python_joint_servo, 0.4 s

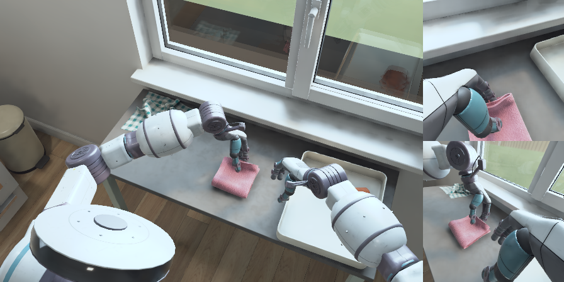R joints 119 65 -95 114 90 -43 24, 683 -180 120, -17 29 -94, 87 50 -1, 66, tips 21 15 153, 30 101 154, 6 101 154. L joints 91 29 -59 92 65 -85 64, 762 -9 46, -44 -35 -83, -88 0 47, 32, tips 21 -32 153, 30 -84 155, 6 -84 154. Torso joints 368. Base. Camera -31 -322 1315, 53 29 -80, 42 -91 -4
right.servo_j([2.077, 1.132, -1.658, 1.991, 1.578, -0.748, 0.420])
right.gripper.move(0.066)
right.move_thumb(0.021, 0.015, 0.153)
right.move_index(0.030, 0.101, 0.154)
right.move_middle(0.006, 0.101, 0.154)
left.servo_j([1.593, 0.501, -1.038, 1.611, 1.130, -1.478, 1.117])
left.gripper.move(0.032)
left.move_thumb(0.021, -0.032, 0.153)
left.move_index(0.030, -0.084, 0.155)
left.move_middle(0.006, -0.084, 0.154)
torso.move(0.368)
base.move(0.000, 0.000, 0.000)

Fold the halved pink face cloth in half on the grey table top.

right.servo_j([2.077, 1.132, -1.658, 1.992, 1.577, -0.748, 0.421])
left.servo_j([1.624, 0.488, -1.025, 1.566, 1.124, -1.472, 1.081])
left.gripper.move(0.031)
